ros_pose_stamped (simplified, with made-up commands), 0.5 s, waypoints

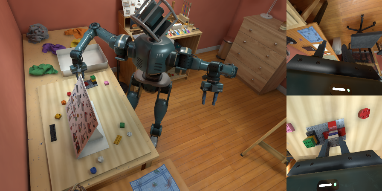R 193 -506 100, 0 0 -100, 77 -64 0, 31. L 305 413 283, 46 11 -88, -25 97 0, 50. Base. Camera 1122 199 1037, -69 -15 -71, -28 96 7
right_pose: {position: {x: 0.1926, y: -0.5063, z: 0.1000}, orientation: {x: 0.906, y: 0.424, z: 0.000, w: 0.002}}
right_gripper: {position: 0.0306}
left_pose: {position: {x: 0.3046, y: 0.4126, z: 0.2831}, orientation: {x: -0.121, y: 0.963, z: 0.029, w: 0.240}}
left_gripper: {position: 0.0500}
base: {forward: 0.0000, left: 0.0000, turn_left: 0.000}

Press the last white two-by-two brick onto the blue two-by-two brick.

right_pose: {position: {x: 0.1914, y: -0.5067, z: 0.0892}, orientation: {x: 0.905, y: 0.424, z: -0.002, w: -0.001}}
right_gripper: {position: 0.0009}
